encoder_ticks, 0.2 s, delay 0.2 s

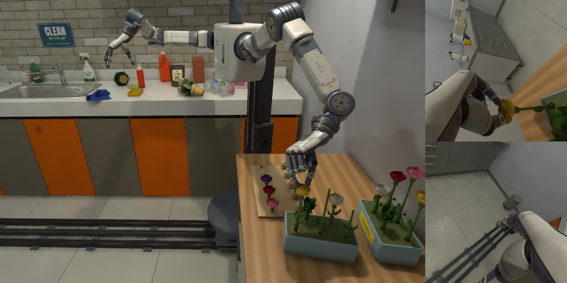R joints 91 30 -70 95 -120 93 -121, 617 -97 440, 0 0 -100, 100 0 0, 96, tips 15 -12 123, 21 106 124, 4 106 125, -13 107 122, -28 104 102. L joints -33 118 -70 69 78 57 19, 264 820 244, 16 44 -88, -94 33 0, 5, tips 15 -32 124, 16 -60 125, 6 -43 68, -10 -40 60, -21 -40 54. Torso joints 867. Camera 708 1282 670, -33 -83 -45, -92 38 -2
3087,2386,1253,3132,680,3108,673,96,15,-12,123,21,106,124,4,106,125,-13,107,122,-28,104,102,1672,3394,1247,2831,2939,2697,2267,5,15,-32,124,16,-60,125,6,-43,68,-10,-40,60,-21,-40,54,867

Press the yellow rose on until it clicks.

3086,2386,1253,3132,679,3107,673,96,15,-12,123,21,106,124,4,106,125,-13,107,122,-28,104,102,1656,3358,1278,2795,2922,2685,2274,0,16,-38,123,17,-54,124,6,-44,67,-10,-41,60,-21,-40,54,867
